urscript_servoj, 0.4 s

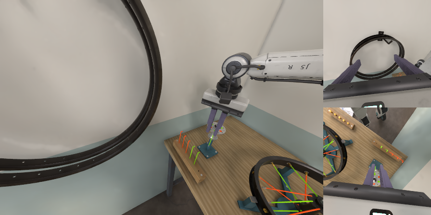R joints 122 35 -119 94 -65 80 -92, 483 -190 1059, 0 0 -100, 61 79 0, 18. L joints 51 143 52 85 -46 113 -126, 74 289 1564, 93 14 -34, 23 -94 26, 128. Torso joints 404. Base. Head 3 34. Camera 158 4 1391, 82 4 -57, 5 -100 0
servoj([2.1327, 0.6142, -2.0737, 1.6433, -1.1296, 1.4013, -1.6066]) # right
rq_move(219) # right
servoj([0.8986, 2.5016, 0.8994, 1.4850, -0.7998, 1.9688, -2.2047]) # left
rq_move(0) # left
set_torso([0.404])
set_base([0.000, 0.000, 0.0000])
set_head([0.0494, 0.6009])

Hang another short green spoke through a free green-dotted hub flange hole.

servoj([2.1718, 0.5354, -2.1177, 1.8275, -1.1114, 1.2645, -1.0303]) # right
servoj([0.8976, 2.5028, 0.8997, 1.4837, -0.7997, 1.9684, -2.2051]) # left
set_base([0.000, 0.000, -0.0001])
